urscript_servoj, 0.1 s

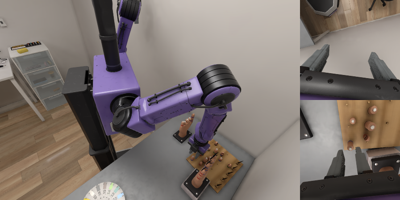R joints 132 17 4 121 122 21 11, 397 -270 81, -1 0 -100, 42 -91 -1, 28. L joints 161 -17 -82 92 67 -128 -32, 250 499 598, 0 0 -100, 0 100 0, 94. Torso joints 786. Base. Camera 45 -566 816, 22 72 -66, 96 -28 1
servoj([2.2982, 0.2971, 0.0623, 2.1041, 2.1317, 0.3595, 0.1930]) # right
rq_move(179) # right
servoj([2.8064, -0.3003, -1.4350, 1.5975, 1.1762, -2.2281, -0.5542]) # left
rq_move(0) # left
set_torso([0.786])
set_base([0.000, 0.000, 0.0000])

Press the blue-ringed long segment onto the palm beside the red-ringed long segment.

servoj([2.2865, 0.2871, 0.0521, 2.1020, 2.1386, 0.3313, 0.2008]) # right
servoj([2.8066, -0.3016, -1.4353, 1.5985, 1.1758, -2.2282, -0.5545]) # left
set_base([0.000, 0.000, 0.0002])
